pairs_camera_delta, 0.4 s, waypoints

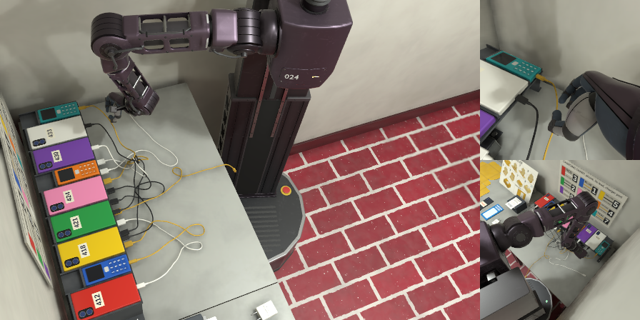R -397 -135 1595, -50 59 63, -40 -80 44, 6, tips 14 26 90, 15 53 92, 6 36 63, -8 34 55, -18 32 50. Base. Camera 1450, 12 -52 -84

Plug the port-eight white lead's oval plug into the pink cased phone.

position x=+36 y=-36 z=+33 rotation rx=-3.4 ry=+13.1 rz=+21.1 grip=+4 thumb thumb_x=+0 thumb_y=-3 thumb_z=+0 index index_x=-1 index_y=+3 index_z=+0 middle middle_x=+0 middle_y=+0 middle_z=+0 little little_x=+0 little_y=+0 little_z=+0 | base forward=+0 left=+0 turn_left=+0.0
